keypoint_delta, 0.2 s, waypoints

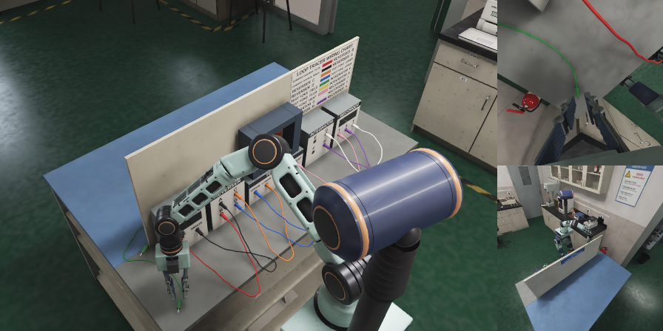R -216 1208 662, 3 97 -25, 99 1 15, 24. Base. Camera 2096, 0 70 71, 100 0 0

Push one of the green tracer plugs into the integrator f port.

R499518492494501511495501502
